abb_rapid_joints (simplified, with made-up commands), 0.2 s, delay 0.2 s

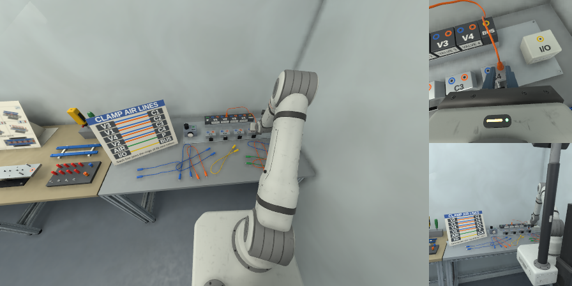R joints 16 46 107 -16 -19 10, 710 -167 75, 69 -11 -71, -15 -99 0, 21. Torso joints 528. Base. Camera 3 147 755, 65 -3 -76, -4 -100 0
MoveAbsJ [16.1,46.1,107.4,-16.1,-18.6,9.8], v10, fine, tool0;
g_MoveTo 21.3;
Set_torso [527.6];
Set_base [0.0,0.0,0.0];

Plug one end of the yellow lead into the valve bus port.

MoveAbsJ [14.7,39.4,107.9,-14.9,-2.6,4.4], v150, fine, tool0;
g_MoveTo 29.3;
Set_base [0.1,0.0,0.0];
